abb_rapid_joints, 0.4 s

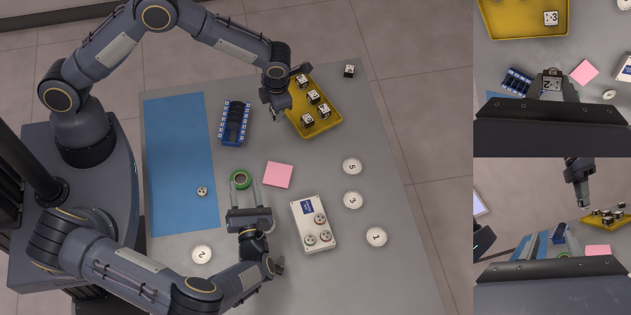R joints 31 70 17 91 52 67 41, 462 -44 150, 0 100 1, 97 1 -25, 48. L joints -11 55 -12 73 -13 55 23, 584 169 152, 0 0 -100, 20 -98 0, 34. Torso joints 585. Base. Camera 452 -611 1326, 0 49 -87, 99 -13 -7
T_ROB_R: MoveAbsJ [30.8,70.5,17.2,91.3,52.3,66.5,40.5], vmax, fine, tool0;
T_ROB_R: g_MoveTo 47.9;
T_ROB_L: MoveAbsJ [-11.1,54.8,-12.1,72.8,-12.7,55.1,23.0], vmax, fine, tool0;
T_ROB_L: g_MoveTo 34.2;
Set_torso [585.4];
Set_base [0.0,0.0,0.0];

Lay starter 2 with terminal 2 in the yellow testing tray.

T_ROB_L: MoveAbsJ [-1.2,63.6,-12.2,54.0,-10.8,61.3,17.7], vmax, fine, tool0;
T_ROB_L: g_MoveTo 18.4;
Set_base [0.0,0.1,0.0];
